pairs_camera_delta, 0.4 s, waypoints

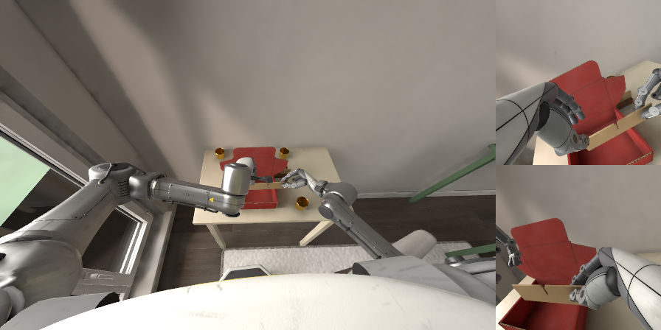R 162 83 734, -75 36 55, 2 -82 57, 0, tips 17 44 135, 26 58 136, 7 59 135, -11 47 60. L 20 51 677, 19 53 83, 4 84 -55, 27, tips 15 -29 135, 25 -72 136, 7 -73 136, -11 -43 71. Base. Head -6 53. Camera 799, 0 -60 -80

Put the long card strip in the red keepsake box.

R: position x=-12 y=+2 z=-3 rotation rx=+0.0 ry=-0.2 rz=+0.0 thumb thumb_x=+2 thumb_y=+16 thumb_z=-6 index index_x=-2 index_y=-9 index_z=-3 middle middle_x=-1 middle_y=-5 middle_z=-2 ring ring_x=+0 ring_y=+0 ring_z=+0 | L: position x=+1 y=+0 z=+0 grip=+1 thumb thumb_x=+0 thumb_y=+0 thumb_z=+0 middle middle_x=+0 middle_y=-1 middle_z=+0 ring ring_x=+0 ring_y=+0 ring_z=+0 | base forward=+0 left=+0 turn_left=+0.0
